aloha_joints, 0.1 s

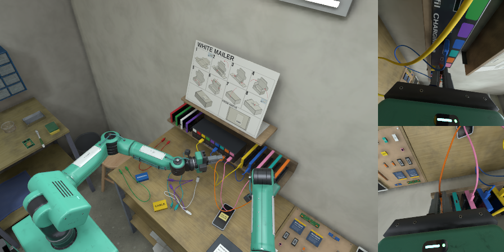R joints 96 48 -80 82 -104 81 -147, 761 -348 273, 47 1 -88, -1 100 0, 7. L joints 82 21 -89 93 -10 -38 3, 758 -91 267, 83 -56 1, -1 0 100, 8. Torso joints 531. Base. Camera 72 -541 1256, 52 50 -69, 69 -73 -1
[1.439, 0.362, -1.556, 1.615, -0.176, -0.655, 0.052, 0.07, 1.675, 0.835, -1.396, 1.426, -1.809, 1.410, -2.565, 0.06, 0.531, 0.000, 0.000, 0.000]

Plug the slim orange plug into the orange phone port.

[1.439, 0.362, -1.556, 1.616, -0.177, -0.655, 0.053, 0.00, 1.675, 0.836, -1.396, 1.426, -1.809, 1.410, -2.565, 0.00, 0.531, 0.000, 0.000, 0.000]
